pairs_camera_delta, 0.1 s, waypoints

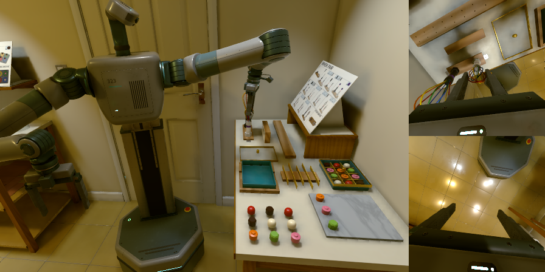R -484 252 802, 6 89 45, 98 -13 14, 128. L 254 -138 1291, -3 87 49, -39 44 -81, 52. Base. Camera 635, -6 -89 -45

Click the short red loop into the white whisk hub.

R: position x=+0 y=+0 z=+0 rotation rx=-0.1 ry=+0.1 rz=-0.1 | L: position x=+0 y=-6 z=-4 rotation rx=-0.2 ry=+0.1 rz=-0.1 grip=-10 | base forward=+0 left=-1 turn_left=+0.0
